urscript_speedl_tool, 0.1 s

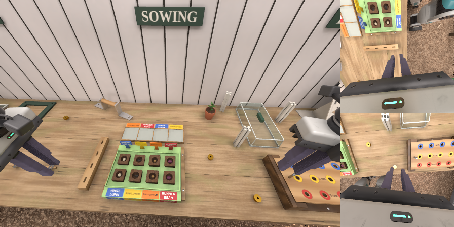R 330 365 149, 0 100 0, 96 0 -27, 27. L -330 364 149, 0 100 0, 3 0 -100, 18. Base. Head 0 46. Camera 560, 0 72 69, 100 0 0

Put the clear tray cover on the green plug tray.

speedl(in_tool([0.000, 0.000, 0.000, 0.00, 0.00, 0.00]), a=5) # right
rq_move(201) # right
speedl(in_tool([0.000, 0.000, 0.000, 0.00, 0.00, 0.00]), a=5) # left
rq_move(219) # left
set_base([0.000, 0.000, 0.47])
set_head([0.00, 0.00])
